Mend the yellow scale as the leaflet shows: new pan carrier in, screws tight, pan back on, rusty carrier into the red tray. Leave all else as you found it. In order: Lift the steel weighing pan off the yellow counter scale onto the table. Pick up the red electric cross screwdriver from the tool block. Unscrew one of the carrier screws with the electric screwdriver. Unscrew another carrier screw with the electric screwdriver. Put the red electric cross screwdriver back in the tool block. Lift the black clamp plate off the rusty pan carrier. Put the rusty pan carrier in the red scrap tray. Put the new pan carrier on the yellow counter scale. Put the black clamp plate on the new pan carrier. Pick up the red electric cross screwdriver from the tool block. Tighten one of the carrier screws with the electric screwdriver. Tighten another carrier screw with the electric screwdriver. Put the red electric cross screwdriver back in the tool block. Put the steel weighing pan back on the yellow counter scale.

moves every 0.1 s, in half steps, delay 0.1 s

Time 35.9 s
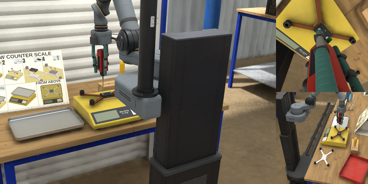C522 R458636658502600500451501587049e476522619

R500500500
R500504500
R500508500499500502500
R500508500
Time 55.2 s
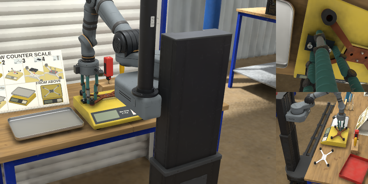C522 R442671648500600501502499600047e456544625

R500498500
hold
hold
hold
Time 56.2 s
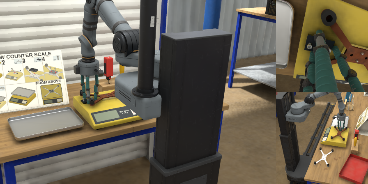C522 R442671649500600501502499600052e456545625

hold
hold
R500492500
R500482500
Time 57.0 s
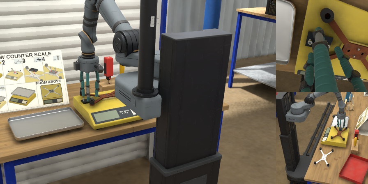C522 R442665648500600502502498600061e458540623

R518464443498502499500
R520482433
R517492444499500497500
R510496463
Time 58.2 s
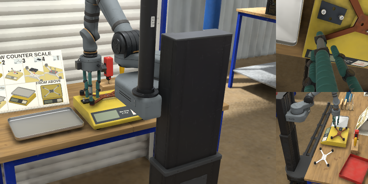C522 R447662632501600500503500600042e459533614

R500522500
hold
hold
hold
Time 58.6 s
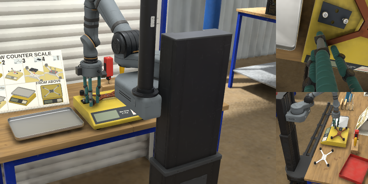C522 R447667632500600500503500600042e457537617

hold
R500500500500500500460
R500500500500500500460
R500500500500500500460
R500500500500500500463
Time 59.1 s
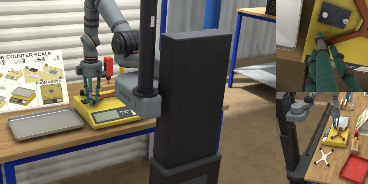C522 R447667632500600500503500600033e457537617

hold
hold
hold
hold
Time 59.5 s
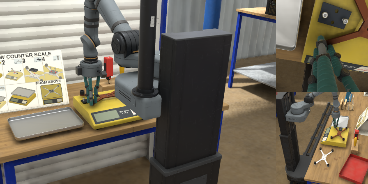C522 R447667632500600500503500600022e457537617

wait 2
R501484498
R500470500
R501462498
R501462498
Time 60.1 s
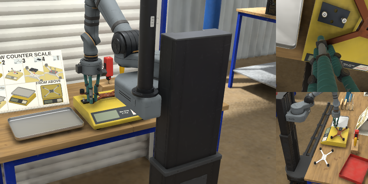C522 R447664632500600499503501600022e458535616

R500470500
R501480503
R499490502
R500496500
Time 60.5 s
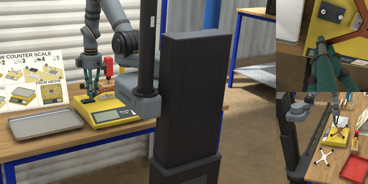C522 R447657632500600500503500600022e461530612

hold
hold
R500500500503500499500 B500499500
B500493500
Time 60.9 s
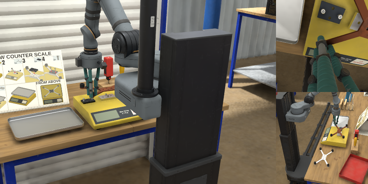C522 R447657632500600500503500600022e461529612

B500481500
B500468500
B500456500
B500447500
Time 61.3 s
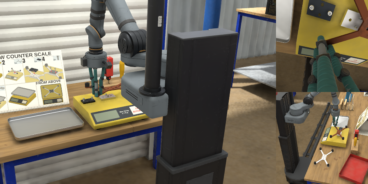C522 R455657636501600500503500600022e467529615

B500442500
B500439500
B499439500
B499443500
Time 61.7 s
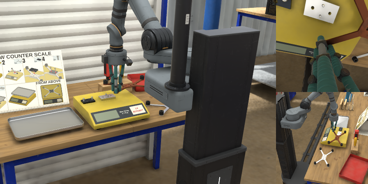C522 R479657649500600500503500600022e489529628

B501450500
B500459500
B499470500
B500483500
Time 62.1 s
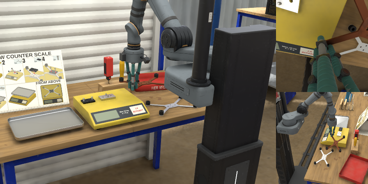C522 R497657660500600500503500600022e509529639

hold
hold
R507506522503502499500 B500500500
R519510550503504499500
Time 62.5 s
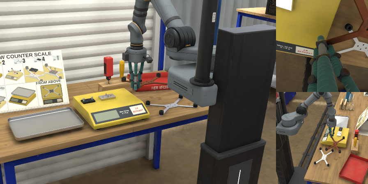C522 R499657661500600500503500600022e513529641

R532516577500508500500
R532522594502508501500
R528524601504508501500
R524522604504510501500
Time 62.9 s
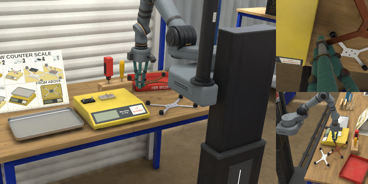C522 R506662679500600500508500600022e517534653

R522522605504510500500
R516524607504510500500
R506524607504508500500
R502522606504508500500
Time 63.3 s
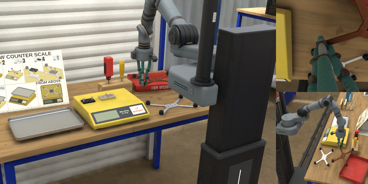C522 R510667702500600501516499599022e523544668

R497522606506510502500
R491524606506510502500
R486522602506508500500
R482520596506506500500
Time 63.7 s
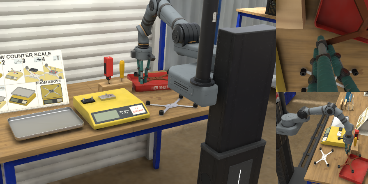C522 R509672725501600501523499597022e526559681

R483516573506504502500
R487510551504504501500
R492504527
hold
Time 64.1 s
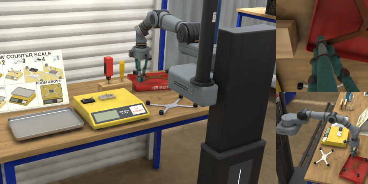C522 R507675739500600503526497596022e528576688

hold
hold
R506518502
R510536502499498497500
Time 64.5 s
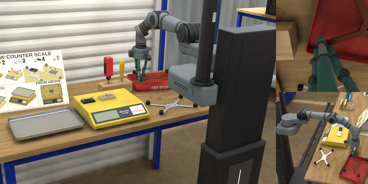C522 R506676740500600503526497596022e528577688

R510544502
R507540503501498496500
R504528501
R501518503
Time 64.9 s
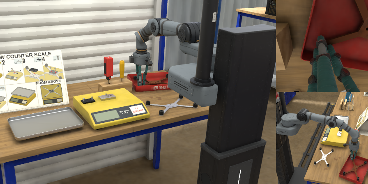C522 R509685740502600502525497597022e529586689

hold
hold
R500500500500500500500
hold
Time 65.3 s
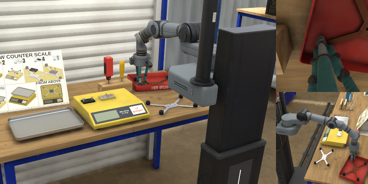C522 R509686740502600503525497597022e530589689

hold
R499500502
R499502502
R499506502
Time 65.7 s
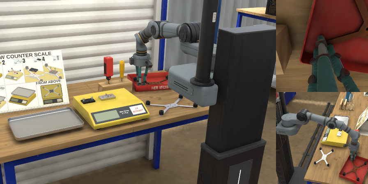C522 R508686740502600502525497597022e530590689

R500500500
hold
hold
hold
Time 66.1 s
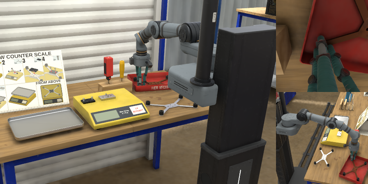C522 R508686740502600502525497597022e530590689

hold
hold
R501500503500500500512
hold
hold
